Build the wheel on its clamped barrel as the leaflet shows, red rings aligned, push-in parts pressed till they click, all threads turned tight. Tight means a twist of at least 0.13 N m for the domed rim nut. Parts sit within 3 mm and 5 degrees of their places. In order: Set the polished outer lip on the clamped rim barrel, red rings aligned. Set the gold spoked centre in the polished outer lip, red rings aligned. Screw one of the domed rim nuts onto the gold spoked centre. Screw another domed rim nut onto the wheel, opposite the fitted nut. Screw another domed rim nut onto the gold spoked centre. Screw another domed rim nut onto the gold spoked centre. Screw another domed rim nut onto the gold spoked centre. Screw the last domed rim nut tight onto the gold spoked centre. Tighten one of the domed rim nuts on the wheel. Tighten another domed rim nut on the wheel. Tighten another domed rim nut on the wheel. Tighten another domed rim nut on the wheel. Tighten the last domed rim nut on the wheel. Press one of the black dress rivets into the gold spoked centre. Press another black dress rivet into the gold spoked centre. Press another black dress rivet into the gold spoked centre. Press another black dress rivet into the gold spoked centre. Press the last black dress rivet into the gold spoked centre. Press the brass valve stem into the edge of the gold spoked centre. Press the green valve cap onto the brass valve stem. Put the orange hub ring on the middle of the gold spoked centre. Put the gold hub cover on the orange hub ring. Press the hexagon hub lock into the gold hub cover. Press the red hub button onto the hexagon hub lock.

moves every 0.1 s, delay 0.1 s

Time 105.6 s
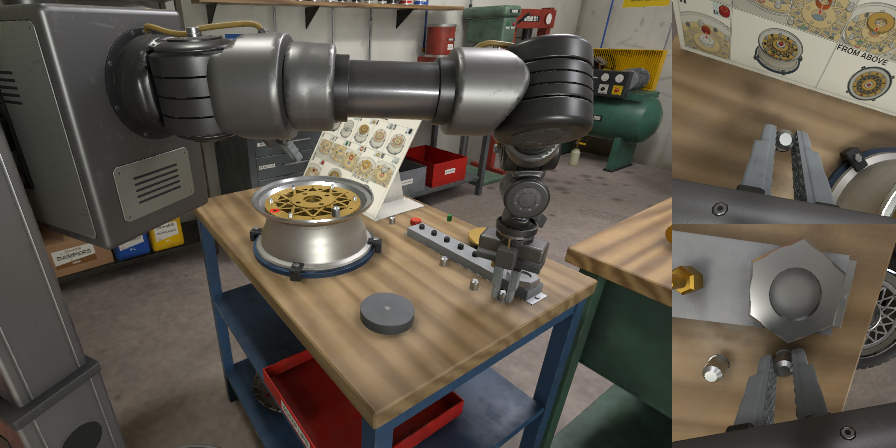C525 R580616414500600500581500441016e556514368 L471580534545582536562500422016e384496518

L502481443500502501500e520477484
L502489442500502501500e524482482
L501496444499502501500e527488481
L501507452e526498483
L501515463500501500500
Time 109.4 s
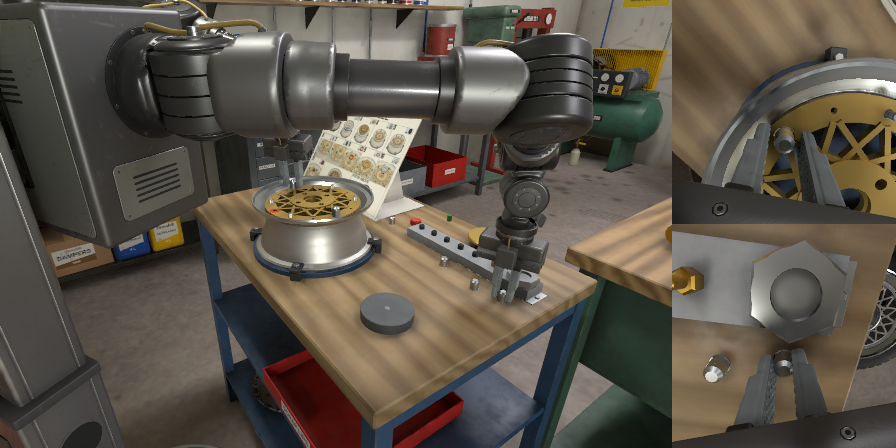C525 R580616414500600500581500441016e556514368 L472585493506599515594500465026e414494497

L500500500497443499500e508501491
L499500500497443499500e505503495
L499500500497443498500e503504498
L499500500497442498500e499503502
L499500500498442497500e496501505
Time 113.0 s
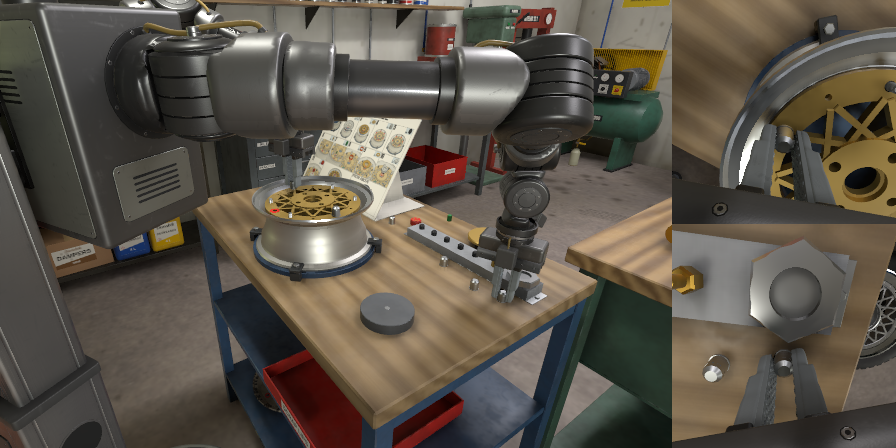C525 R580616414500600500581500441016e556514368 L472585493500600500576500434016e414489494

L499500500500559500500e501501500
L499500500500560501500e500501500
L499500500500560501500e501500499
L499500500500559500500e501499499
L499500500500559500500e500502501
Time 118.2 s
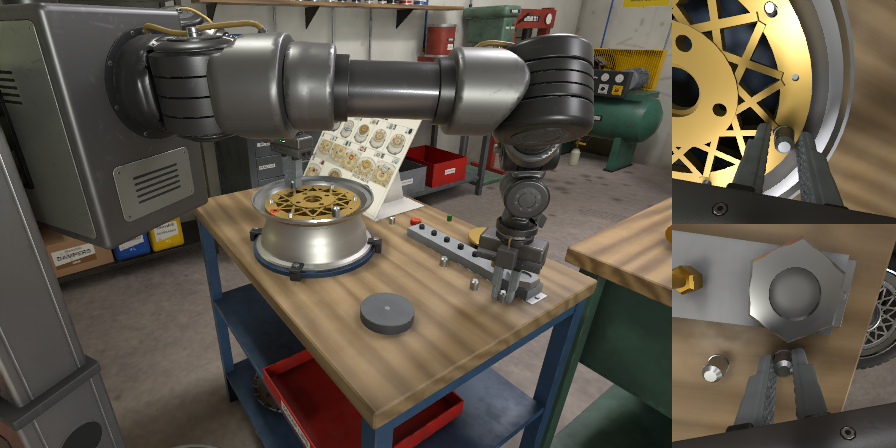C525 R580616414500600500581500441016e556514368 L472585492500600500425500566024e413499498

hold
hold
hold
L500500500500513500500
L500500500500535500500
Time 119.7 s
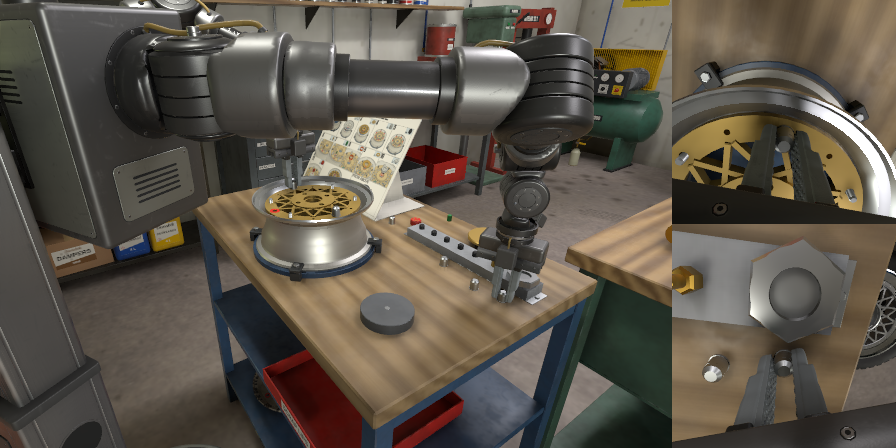C525 R580616414500600500581500441016e556514368 L472585493500600500587500550015e415489494

L500500500500561500500e501500499
L500500500500561500500e500498499
L500500500500561500500e500500500
L500500500500562500500e500502501
L500500500500562500500e501501500
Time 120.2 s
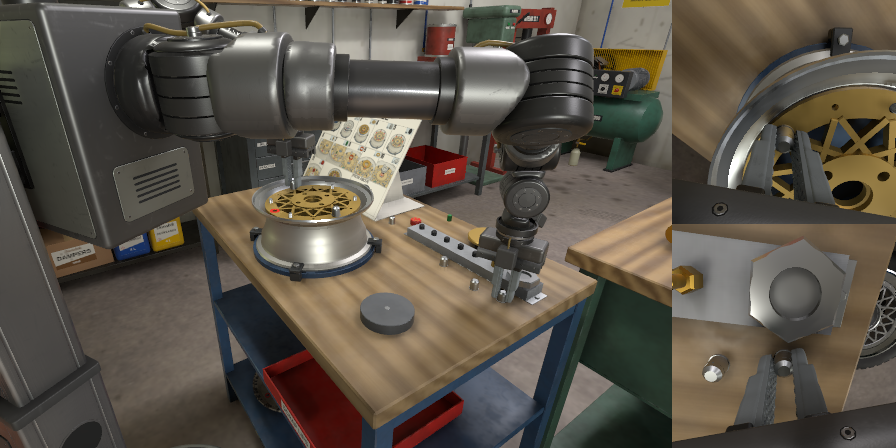C525 R580616414500600500581500441016e556514368 L472586493500600500587500450015e414489494

L500500500500562500500e501500499
L500500500500561500500e500500500
L500500500500561500500e500500500
L500500500500561500500e501499499
L500500500500562500500e501500499
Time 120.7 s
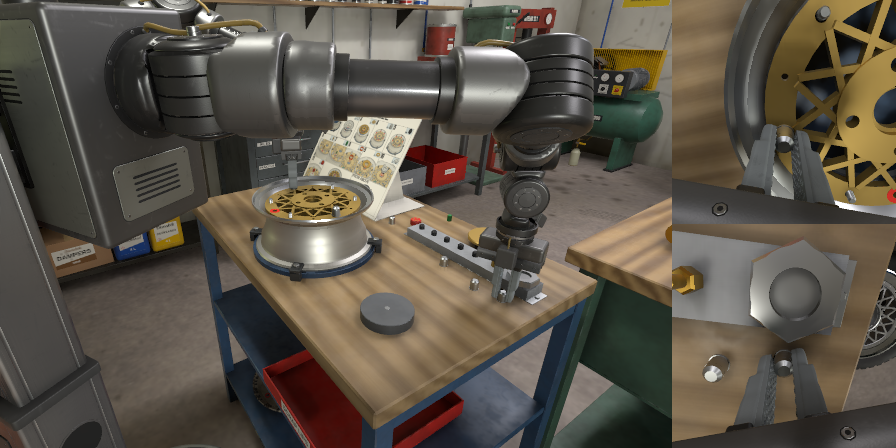C525 R580616414500600500581500441016e556514368 L472586493500600500500500400015e415489494

L500500500500561500500e500501500
L500500500500562500500e500501500
L500500500500561500500e500500500
L500500500500561500500e500500500
L500500500500562500500
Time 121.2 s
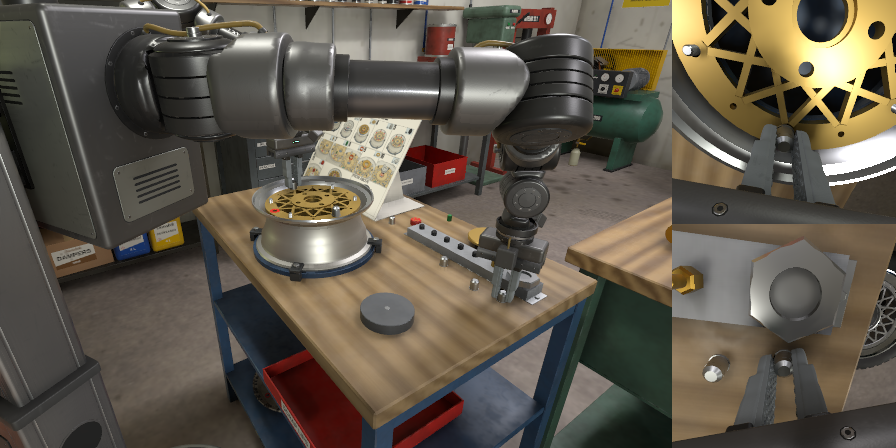C525 R580616414500600500581500441016e556514368 L472586493500600500414500450015e415489494

L500500500500561500500
L500500500500549500500
L500500500500526500500
hold
L500500500500501500500
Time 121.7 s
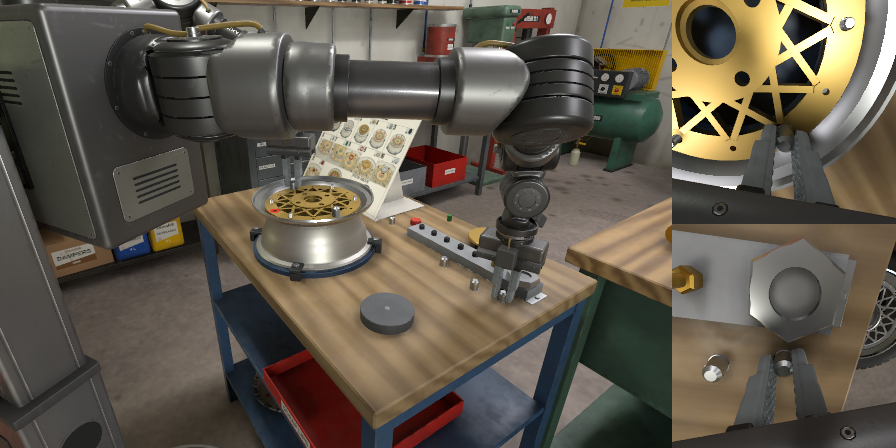C525 R580616414500600500581500441016e556514368 L472586493500600500403500523015e415485491

hold
hold
L500500500500500500510
L500500500500500500508
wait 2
L499500500500496500500
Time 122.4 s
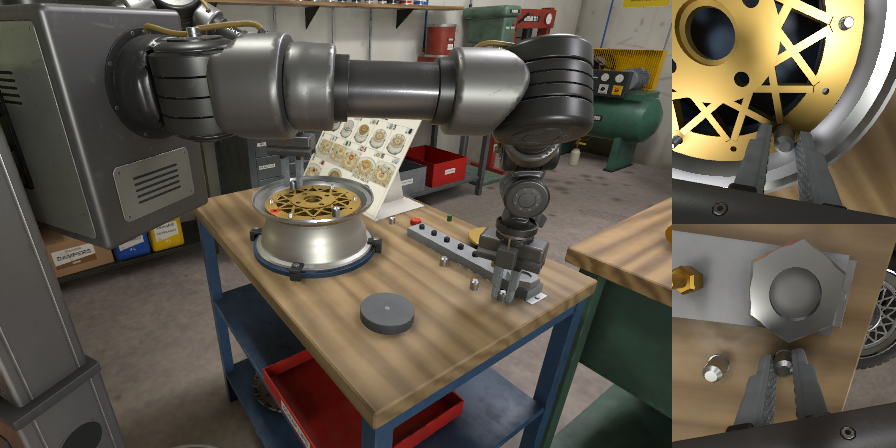C525 R580616414500600500581500441016e556514368 L472586493500600500403500524023e415485491

L499500500500476500500
L499500500500455500500
L500500500500442500500
L500500500500439500500
L500500500500439500500
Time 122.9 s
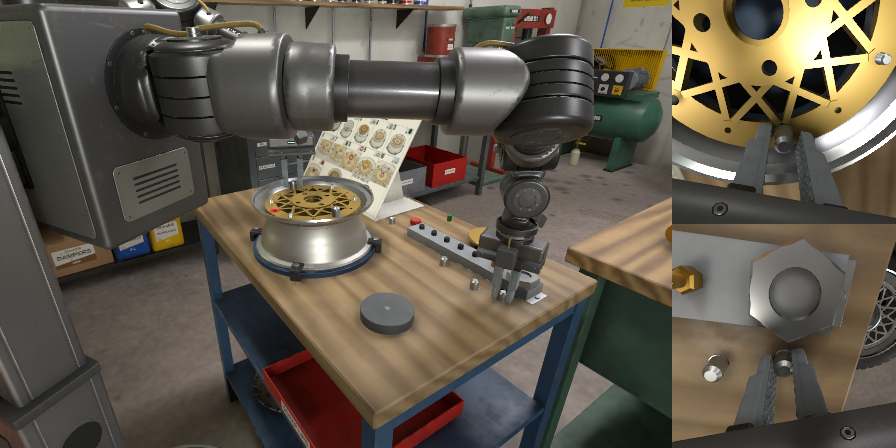C525 R580616414500600500581500441016e556514368 L472586492500600500401500484023e415489494

L499500500500439500500
L499500499500439500500
L499500500500439500500
L500500500500439500500e500507502
L500500500500438500500e502502499
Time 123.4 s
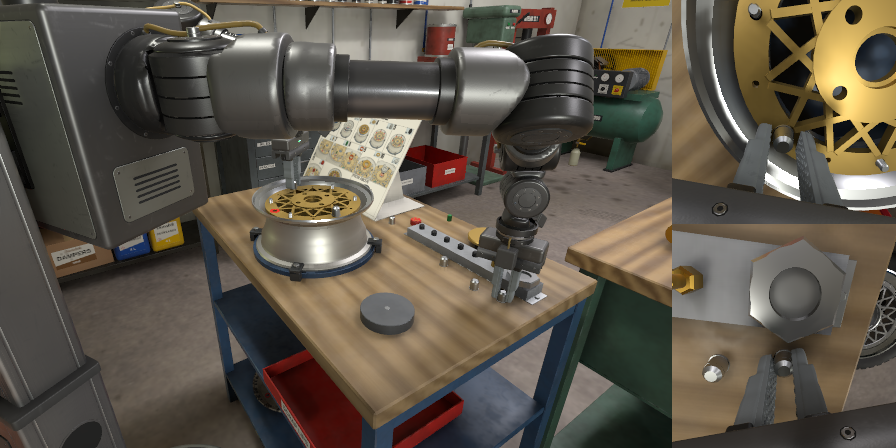C525 R580616414500600500581500441016e556514368 L472586492500600500474500403023e413496498

L500500500500438501500e502500498
L499500500500439500500e501502500
L499500500500439500500e500499500
L499500500500439500500e500500500
L500500500500439500500e501500499
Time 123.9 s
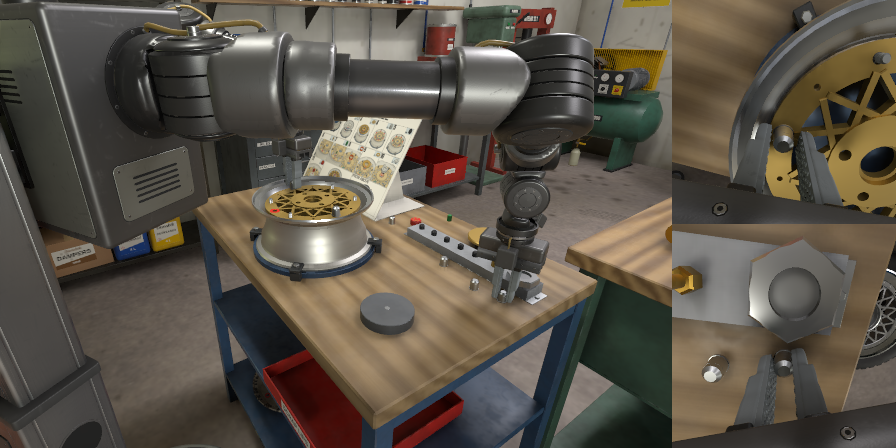C525 R580616414500600500581500441016e556514368 L472586492500600500571500429023e413497498

L500499500500439500500e501499499
L500499500500438500500e502501499
L499500500500438500500e501502500
L499500500500439500500e501499499
L499500500500439500500e501499499
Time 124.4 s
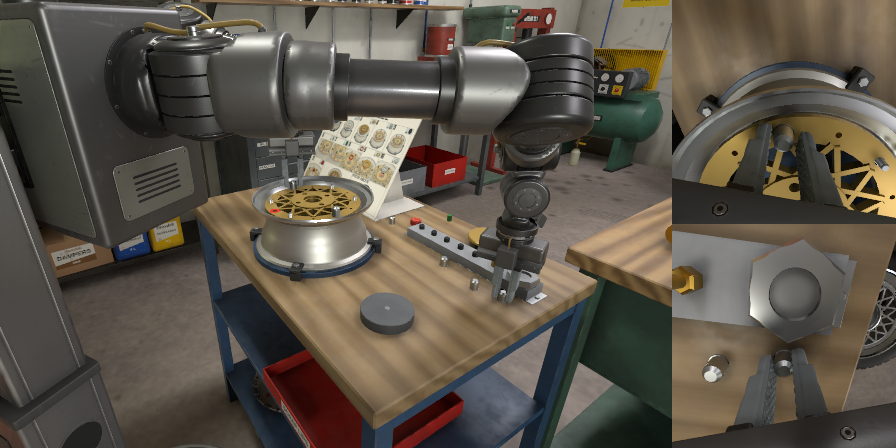C525 R580616414500600500581500441016e556514368 L472586492500600500597500526023e414497498

L500499500500439500500e501500499
L500500500500438500500e501499499
L500500500500438500500e500501500
L499500500500438500500e501502500
L499500500500439500500e500500500
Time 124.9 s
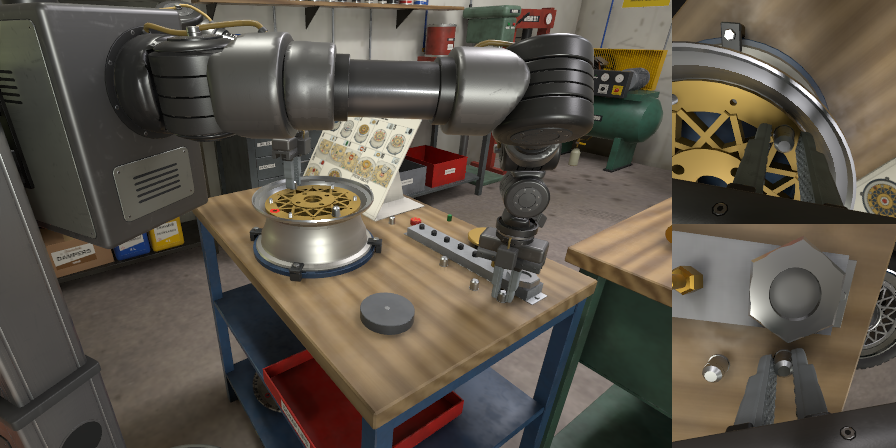C525 R580616414500600500581500441016e556514368 L472586493500600500536500593023e414497497

L500500500500439500500
L500500500500439500500e500509502
L500500500500442500500e500504501
L499500500500462500500
L499499499500484500500
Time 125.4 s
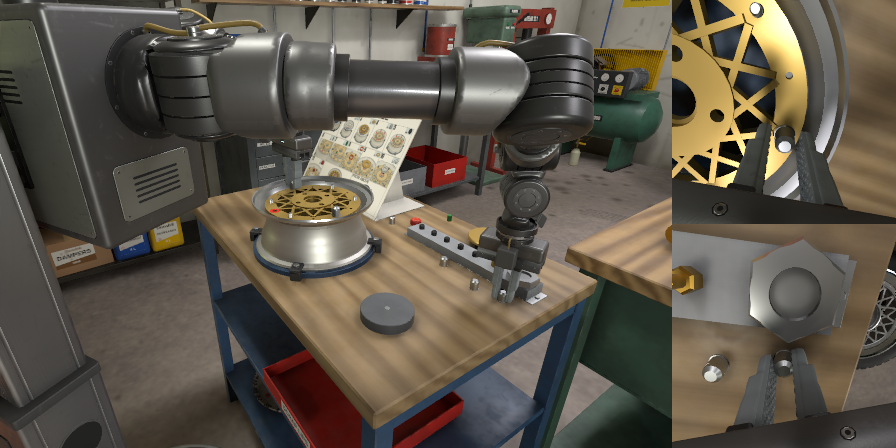C525 R580616414500600500581500441016e556514368 L472586493500600500430500571023e414499498

hold
L500500500500500500476
hold
hold
hold
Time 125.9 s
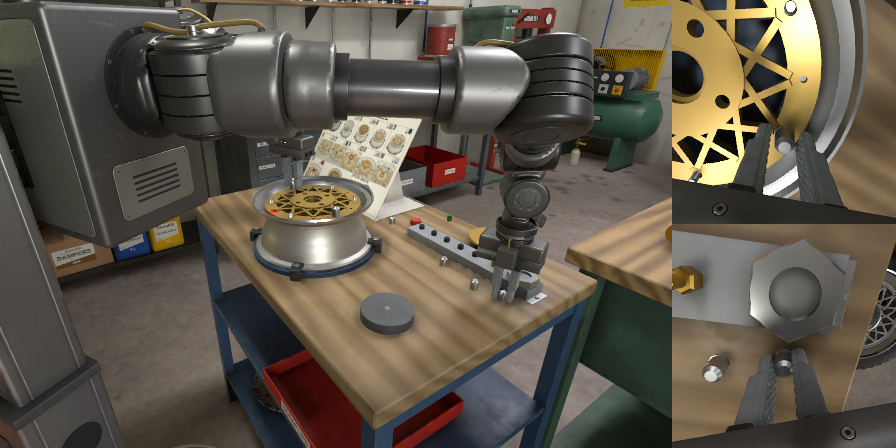C525 R580616414500600500581500441016e556514368 L472586492500600500421500561019e414499498

hold
hold
L500499500500504500500
L500499500500523500500
L500500500500545500500e500485496
L500500500500558500500
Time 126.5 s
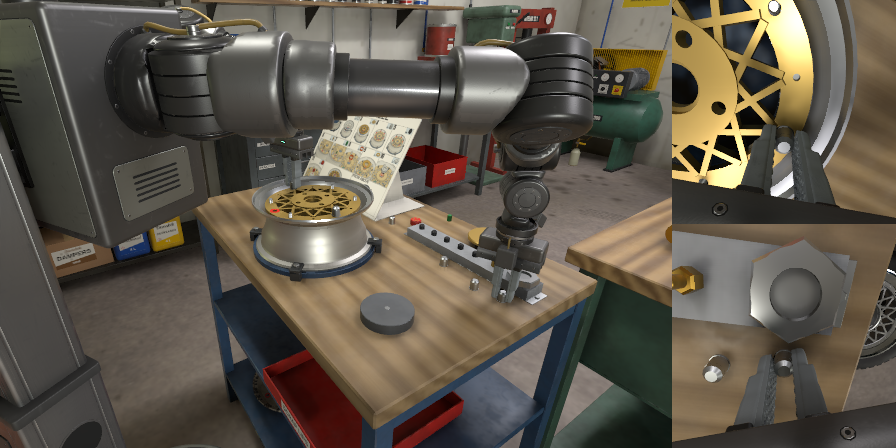C525 R580616414500600500581500441016e556514368 L471586492500600500434500575016e414498498

L500500500500561500500
L500500500500561500500
L500500500500562500500
L500500500500562500500
L500500500500561500500e501495497
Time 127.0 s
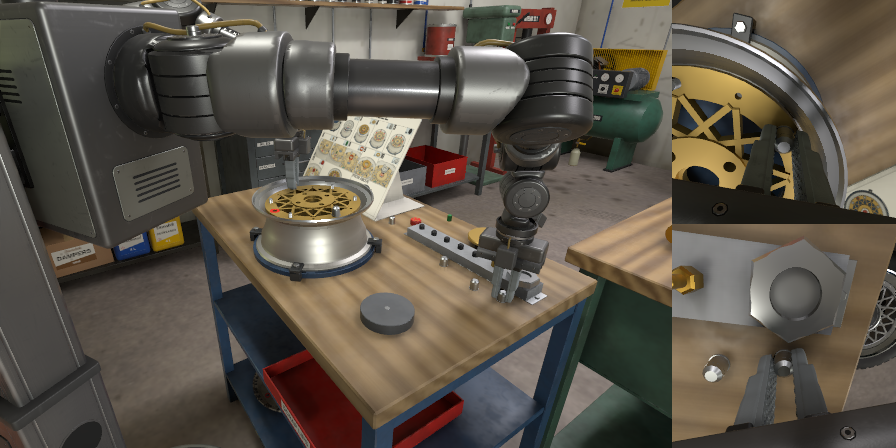C525 R580616414500600500581500441016e556514368 L471586493500600500531500595016e414491495

L500500499500561500500e500498499
L500500499500561500500e500500500
L500500499500562500500e500500500
L500500499500561500500e500500500
L500500499500561500500e500500500
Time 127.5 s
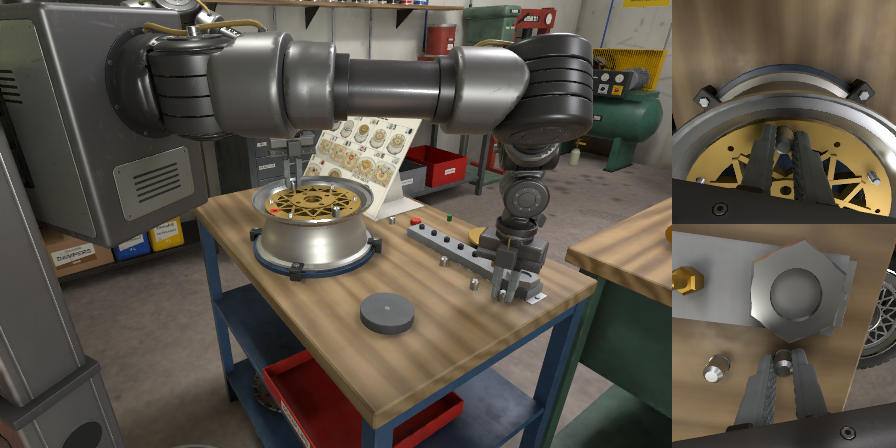C525 R580616414500600500581500441016e556514368 L472586493500600500598500521016e415489494

L500500499500562500500e500500500
L500500499499561500500e500500500
L500500499499562501500e500502500
L499500499500562500500e501501500
L499500499500561500500e500500500
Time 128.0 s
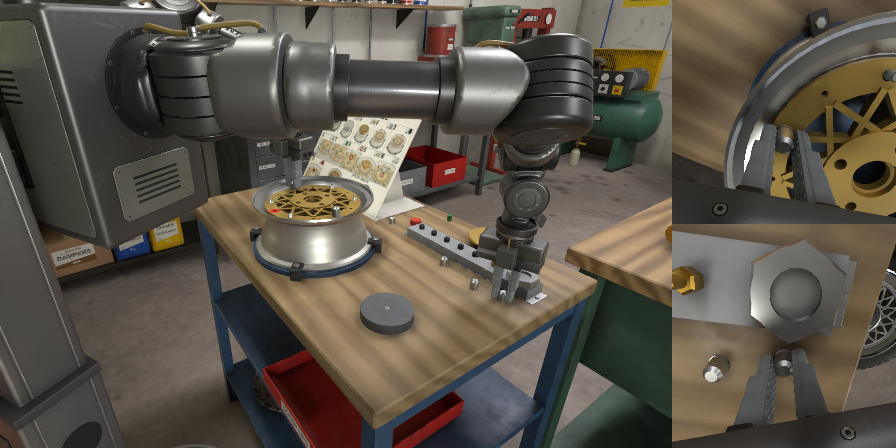C525 R580616414500600500581500441016e556514368 L472586493500600500567500426016e415489494

L499500499500561500500e500500500
L499500499500561500500e500502501
L499500500500562500500e501501500
L499500500500562500500e501501500
L499500500500561500500e500500500
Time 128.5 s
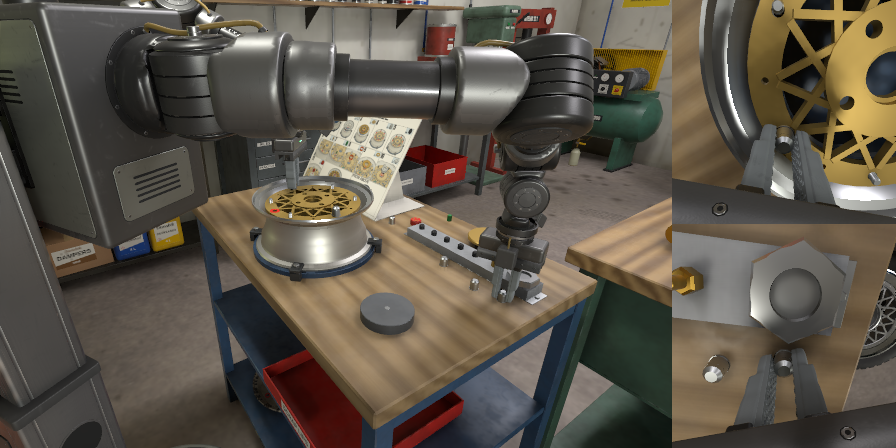C525 R580616414500600500581500441016e556514368 L472586493500600500469500405016e415489494

L499500500500561500500e501501500
L499500500500561500500e501499499
L499500500500562500500e501499499
L500500500500561501500
L500500500500558501500
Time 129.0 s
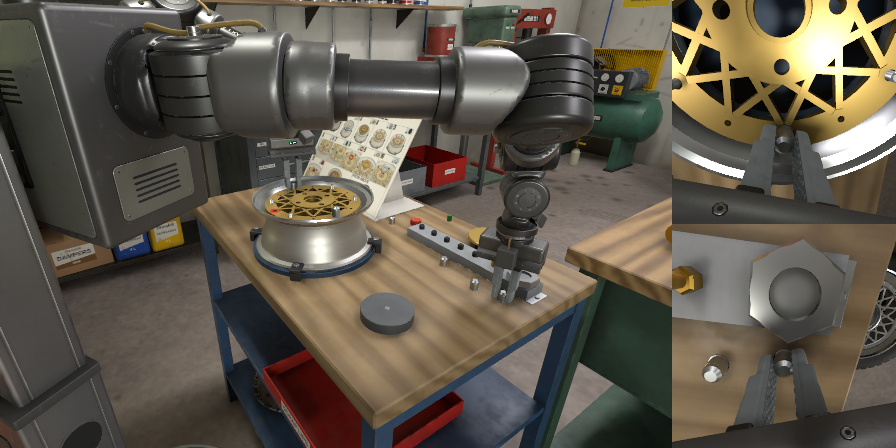C525 R580616414500600500581500441016e556514368 L472586492500600500405500469016e415489494

L500500500500538500500
L500499500500517500500
hold
hold
hold
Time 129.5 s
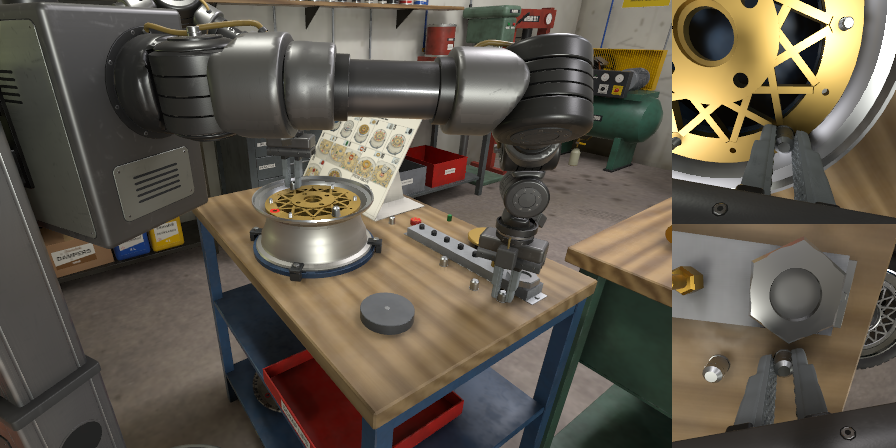C525 R580616414500600500581500441016e556514368 L472586492500600500403500524016e415485492

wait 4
R499494500 L500499500500500500510
R499486501 L500499500500500500508
R497475503500498500500
R494468505500494500500 L500497500
R487465511500485500500 L499493500
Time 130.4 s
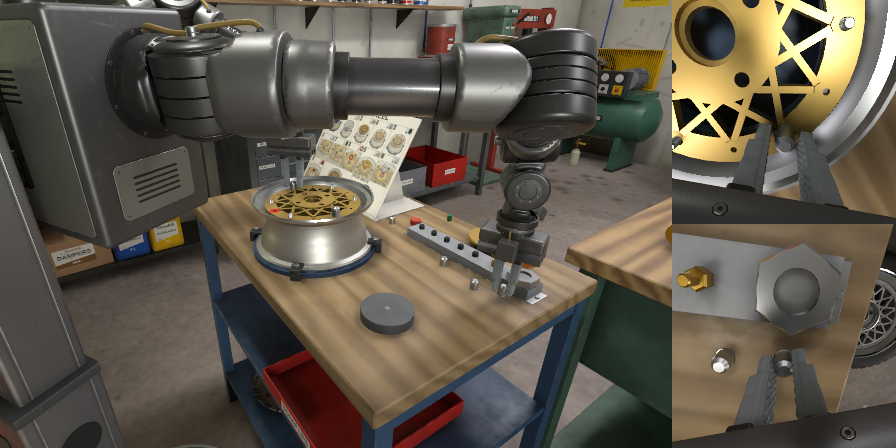C525 R579611415500600500581500441016e556512366 L472586492500600500403500524024e415485492

R479467517500477500500 L499487500500499500500
R470473524500469500500 L497480501501495500500
R465478529499463501500 L496475503502490500540
R462481532499459501500e500484526 L493474506503482500540
R462482532500458500500 L490477508504474500540
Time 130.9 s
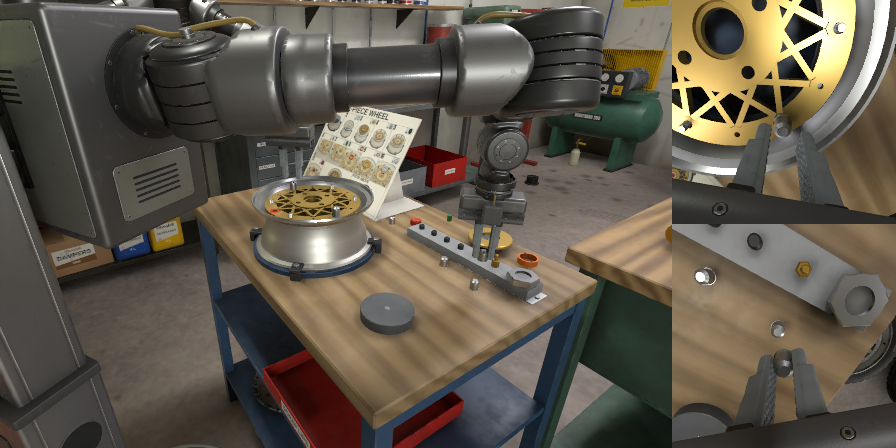C525 R568596424501600500598500480016e556506368 L471578493500600501402500517024e414480491

R461482532500458500500 L488482510505467500540
R462482531500459500500 L485487510506463501540
R462483532500459501500 L484489511507461502540
R462483532500458501500 L484489511507460503532
R462483532500459500500 L484490511506460504500
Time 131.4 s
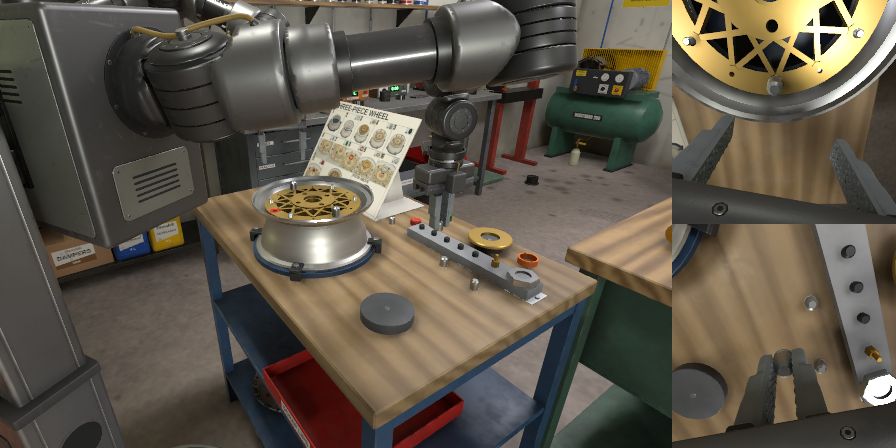C525 R551588438501600500590499543016e555499383 L466570497497600508405500469086e410476493

R461482532500458500500e489481539 L484490510505459505500
R461483532500459500500e485474540 L483490509504460505500e505497492
R461485532500459501500e482472541 L483490509504460506500e506494488
R461488532500459500500 L483489509504461506500e507493487
R461491532500458500500 L483489508503460507500e507496489
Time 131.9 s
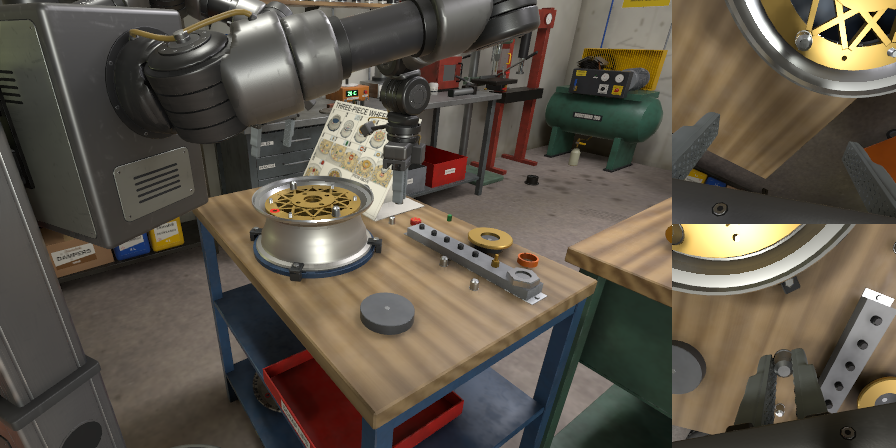C525 R533580454501600500540500592016e549489401 L458565502483598510446499416110e412475490

R462497532500460500500 L484489507501460507500e506497490
R464501531500462501500 L484489507500460507500e505498492
R470507525500469500500 L485490507500461507500e502500495
R477509519500477500500 L485490506499460507500e500500499
R487510511500487500500 L486489505498460506500e497499504
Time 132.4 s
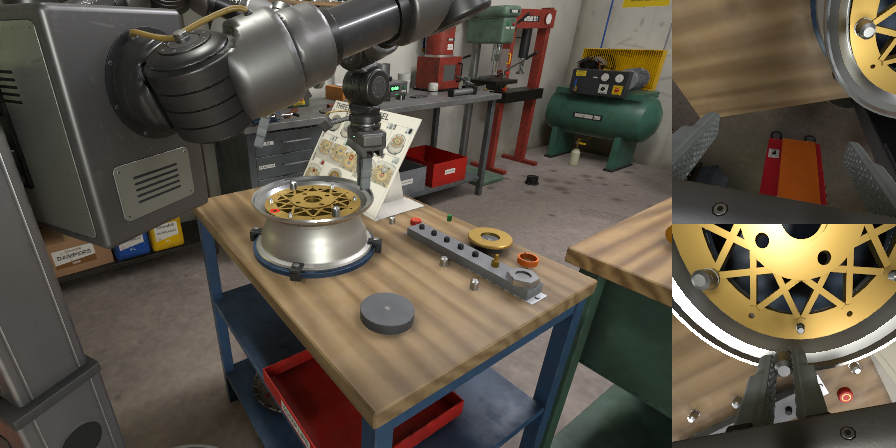C525 R513578470500600500469500595016e539484421 L449560506468594494519500402110e414474486

R494508505500494500500 L486488506497460506500e492500510
R499505501 L487489506496460505500e486499517
R500502500 L488490505495461505500e479498522
L487489506494461504500e471497528
R499500500500500500500 L488489506494460504500e463498533
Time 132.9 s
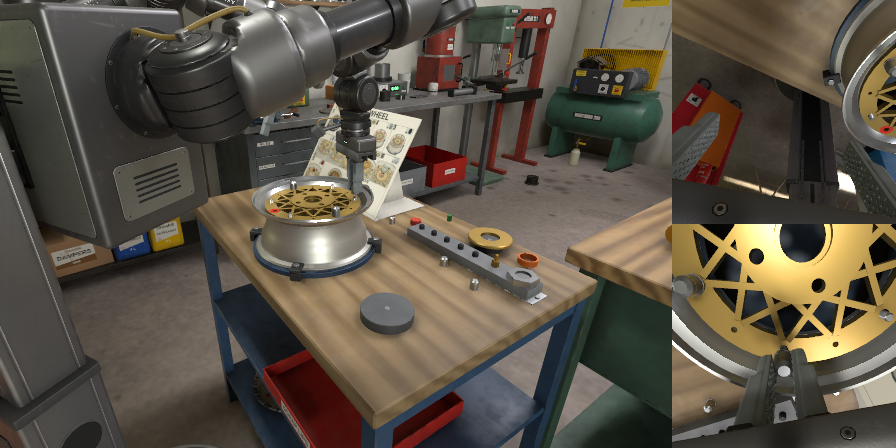C525 R510582473500600500457500590016e537486425 L443554509473590467577500436110e409473492

L489489507494460503500e453501539
L490490507493460502500e442505543
L490489508493460500500e432511545
L491489508493460499500e426516542
L492488509494460499500
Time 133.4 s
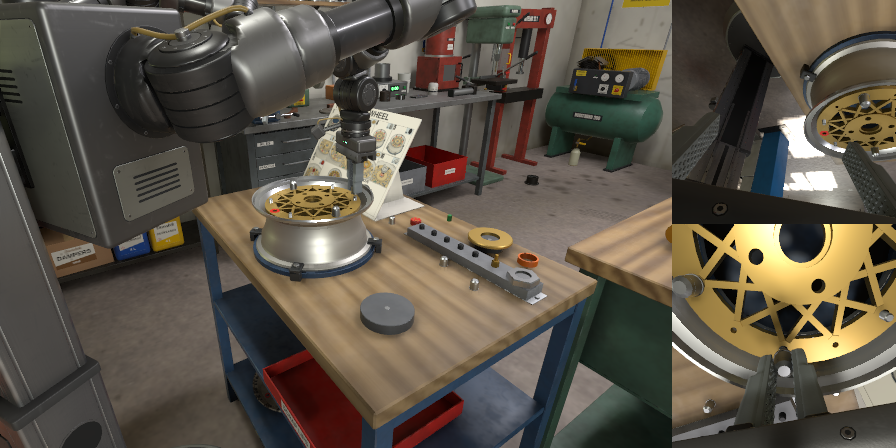C525 R510582473500600500457500590016e537486425 L438549512499584446600500499110e385475511

L492488510494460498500
R500499499 L492489510494464497500
L493490509495469497500
L496493507496477498500
L498495504498485498500
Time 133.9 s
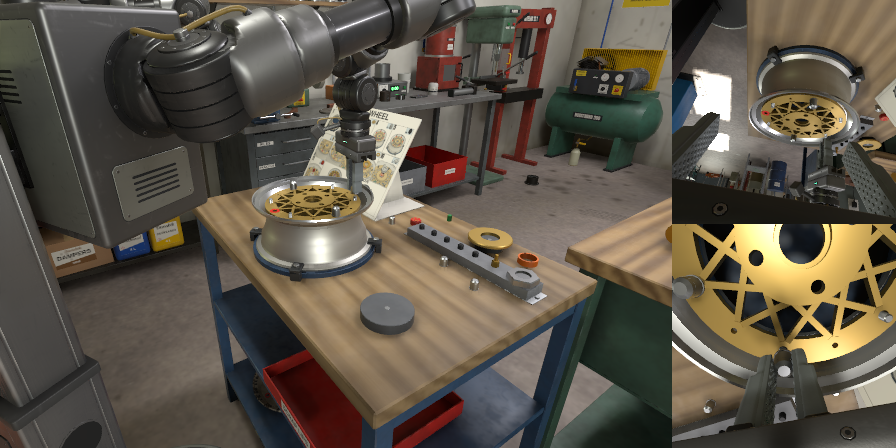C525 R509582473500600500457500590016e537486425 L434544517536579450581500559110e350488525

L500498502499493499500
hold
hold
L500500499500500500500
hold
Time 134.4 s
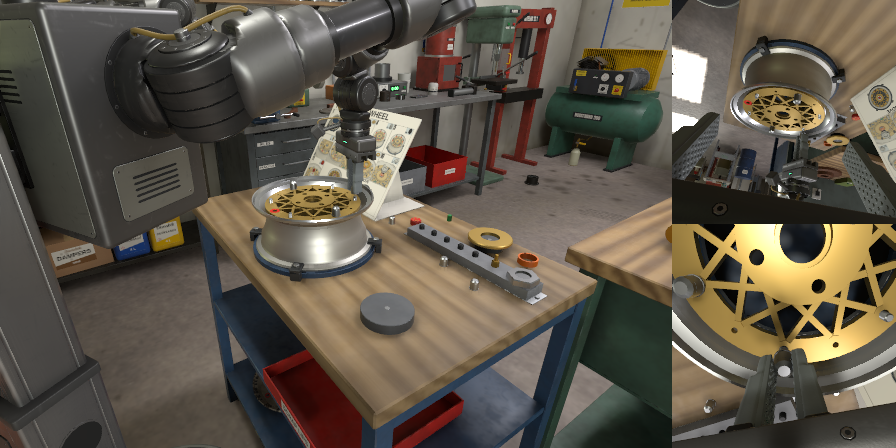C525 R510582473500600500457500590016e537486425 L433543519544577454572500569110e343492526

hold
hold
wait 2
L500501500
hold
hold
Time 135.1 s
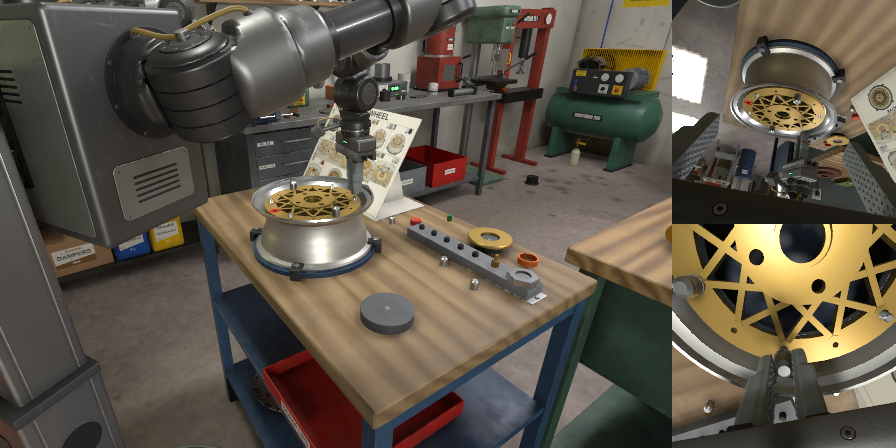C525 R510582473500600500457500590016e537486425 L433543518544577454572500569110e343492526

hold
R500501500
R500503499
R500506499
R500508499
R500508500
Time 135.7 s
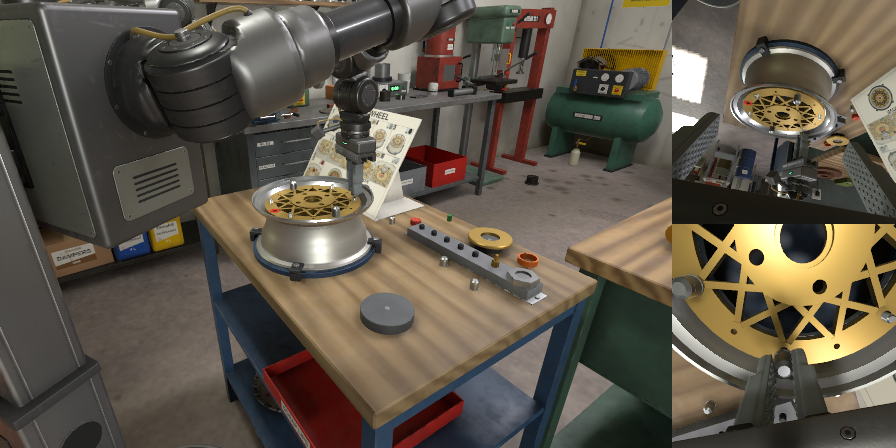C525 R509583473500600500457500590016e537487426 L433543518544577454572500569110e343492526

R500506500500503500500
R500503500500522500500
R499501500501544501500
R499501500501557501500
R499501500500559501500
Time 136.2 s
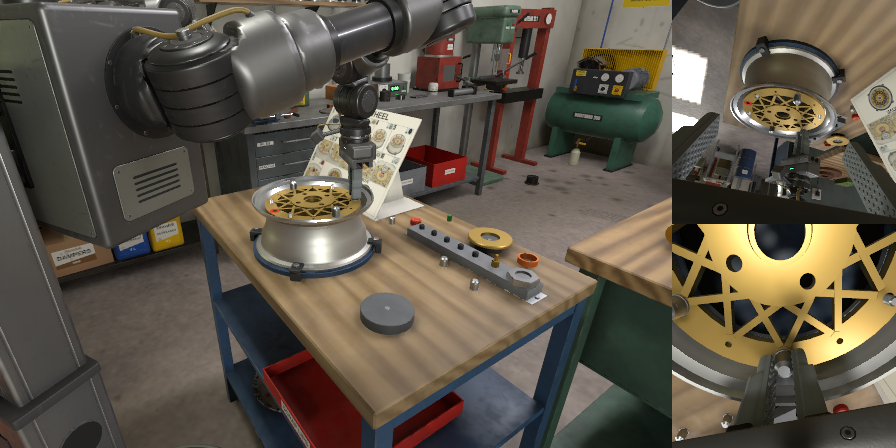C525 R510585473501600500474500597016e538490426 L433543518544577454572500569110e343492526

R499501500500559500500
R499501499500560500500e502506499
R499501499500561500500
R499501499500560500500e499496500
R499501499500560500500
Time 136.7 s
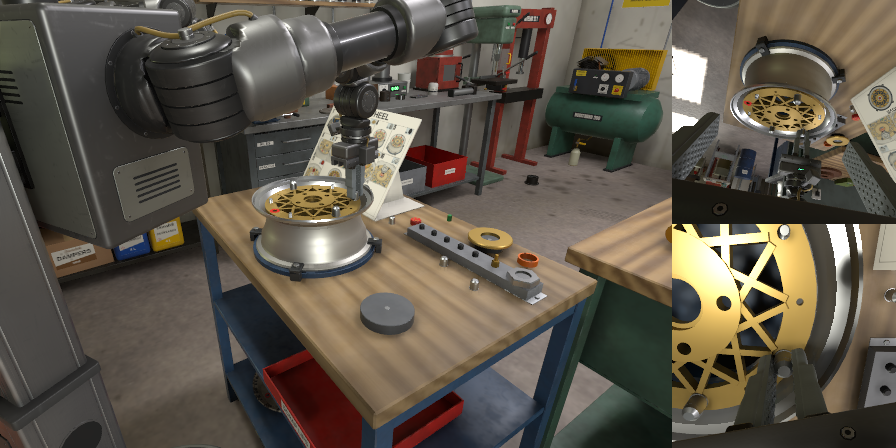C525 R510585473500600500576500565015e539493425 L433543519544577454572500569110e343492526

R499501499500560500500
R499501499500560500500e502507500
R499501499500560500500e499498501
R499501499500560500500e499495500
R499501499500559500500
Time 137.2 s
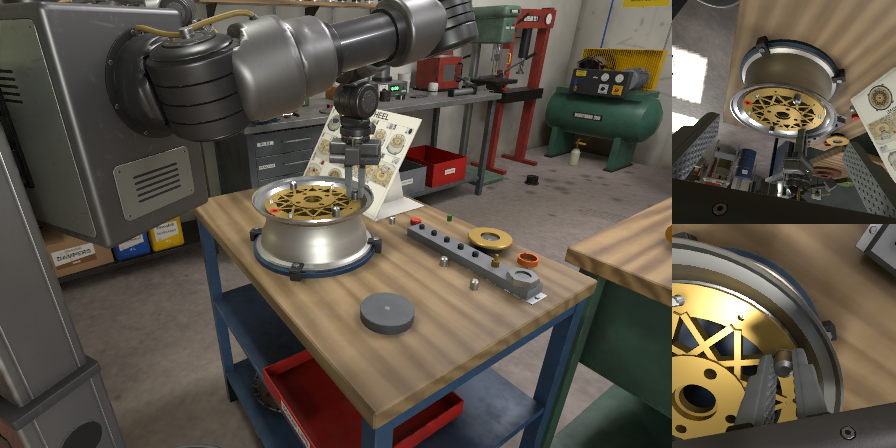C525 R510585473500600500595500469015e539493425 L433543519544577454572500569110e343492526

R499501499500560501500
R499501499500560501500e500499500
R499500499500560500500
R499501499500560500500e499499501
R499501500500560500500
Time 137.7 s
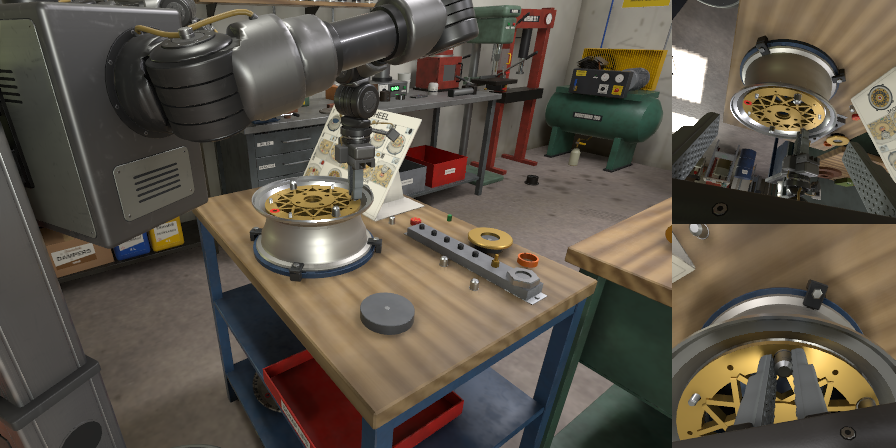C525 R510586473500600500534500406015e539493425 L433543518544577454572500569110e343492526

R499501500500560500500e499498501
R499501500500560501500e499496500
R499501500500560500500
R499501500500560500500
R499501500500560500500e500499500
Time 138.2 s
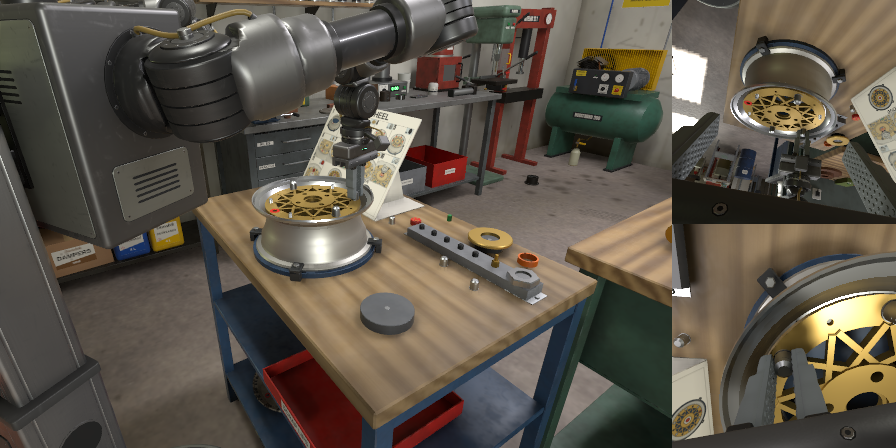C525 R510586473500600500429500430015e539493425 L433543518544577454572500569110e343492526

R499500500501559501500
R499500500501559500500e501500499
R499500500500560500500
R499500500500556501500
R499500500500538501500
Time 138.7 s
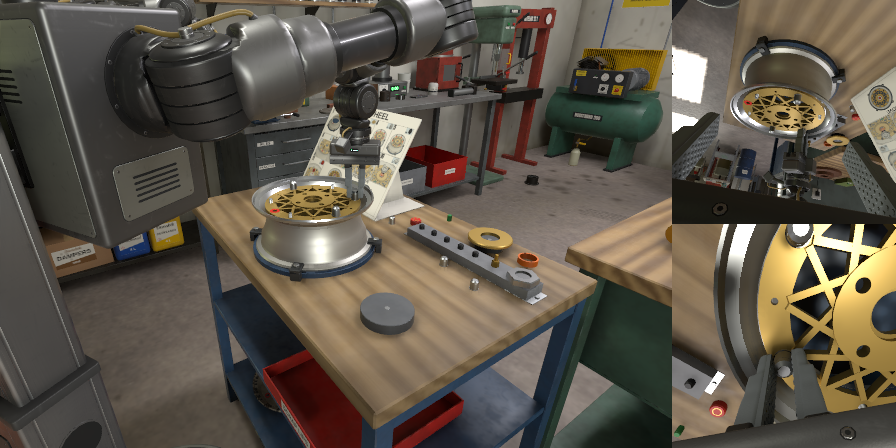C525 R510586473500600500403500523015e539494425 L433543518544577454572500569110e343492526

hold
R499500500500503500500
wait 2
R499500500500500500510
R499500500500500500508
hold
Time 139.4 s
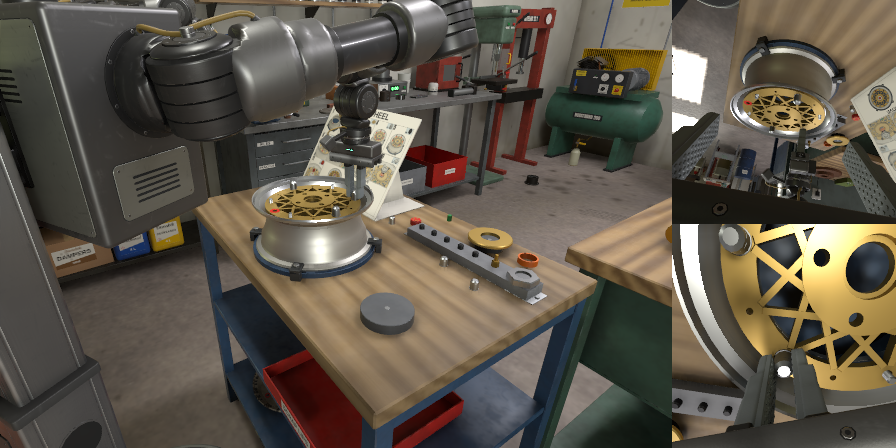C525 R510586473500600500416500554015e540496425 L433543518544577454572500569110e343492526

hold
hold
hold
R501500500500487500500e499496500
R500500500500465500500
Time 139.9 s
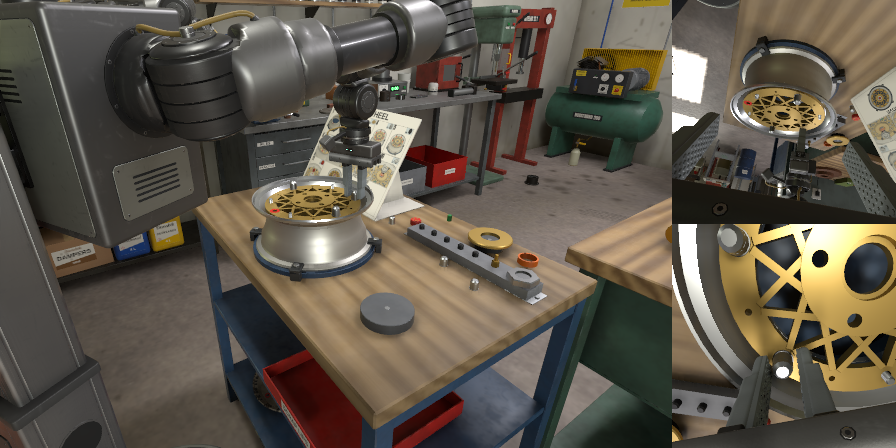C525 R509586473500600500415500553023e540496425 L433543518544577454572500569110e343492526

R500500500500447500500
R500500500500440500500e498491500
R500500499500439500500
R500499499500439500500
R500500500500438500500e497491501
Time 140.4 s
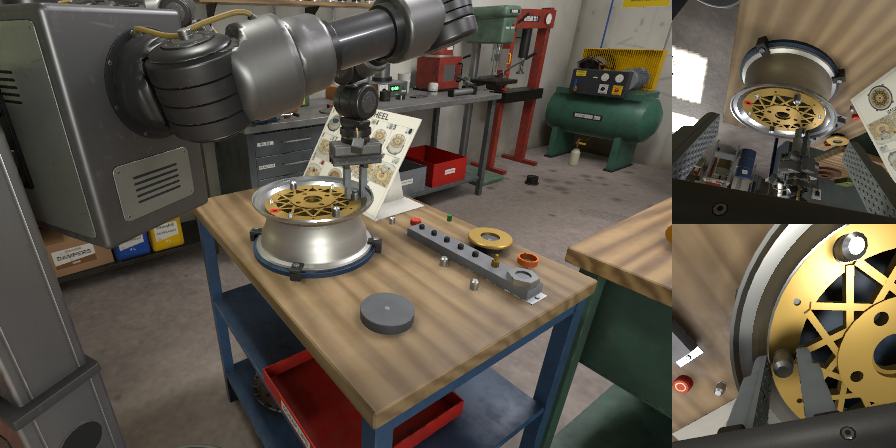C525 R510586473500600500403500476023e539492425 L433543519544577454572500569110e343492526

R500500500500439500500
R500500500500438500500
R499500500500439500500
R500500500500439500500e496491502
R500499500500439500500
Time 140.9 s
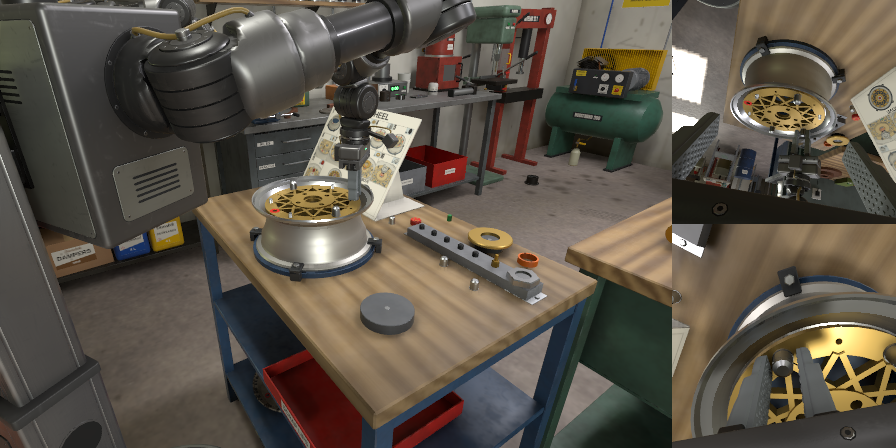C525 R509586473500600500483500402023e537489426 L433543518544577454572500569110e343492526

R500499500500439500500
R500500500500439500500
R500500500501439500500e500499499
R500500500501439500500
R500500500500438500500
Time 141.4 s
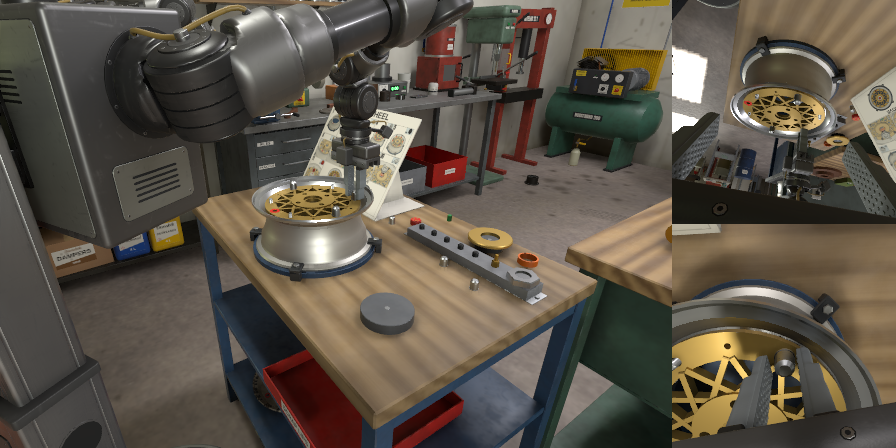C525 R509586473500600500576500435023e536486427 L433543519544577454572500569110e343492526

R500499500500438500500e500500500
R500499500500438500500
R500500499500439500500
R500500500500438500500e500499500
R500500500500438500500e502503499
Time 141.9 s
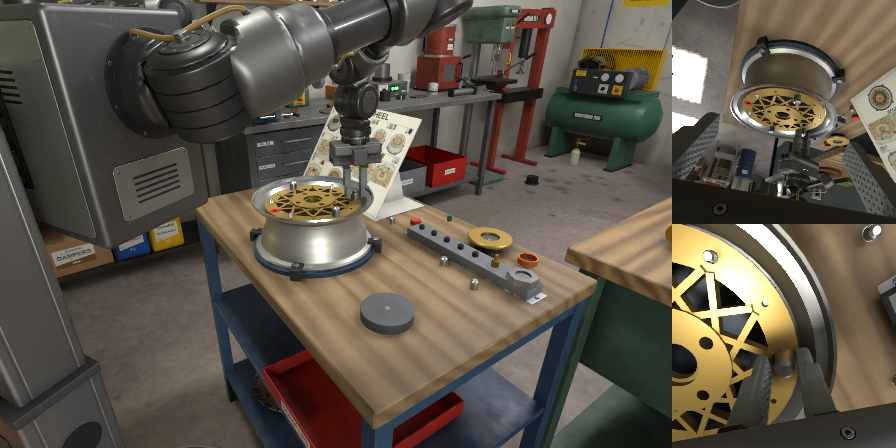C525 R510586473500600500594500534023e535485427 L433543518544577454572500569110e343492526

R500500500500439500500
R500500500500439500500
R500500500500439500500e501502500
R500500500500439500500
R500500499500439500500
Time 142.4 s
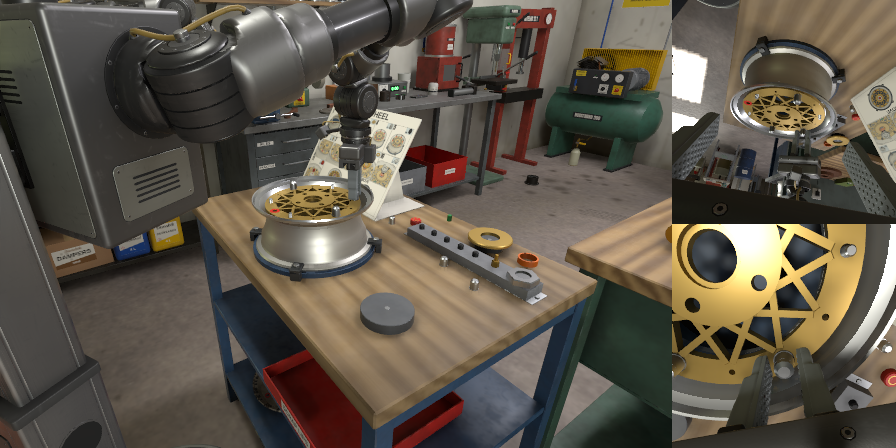C525 R510586473500600500517500599023e535485427 L433543519544577454572500569110e343492526

R500500500500439500500
R500500500500451500500
R500500500500474500500
hold
hold
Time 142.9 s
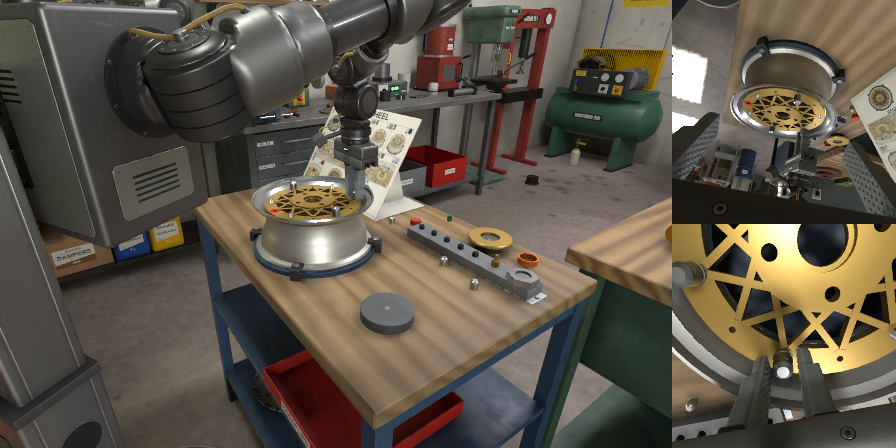C525 R510586473500600500445500583023e535484427 L433543519544577454572500569110e343492526

R500499500500500500477
R500499500
hold
hold
R500500500500513500500
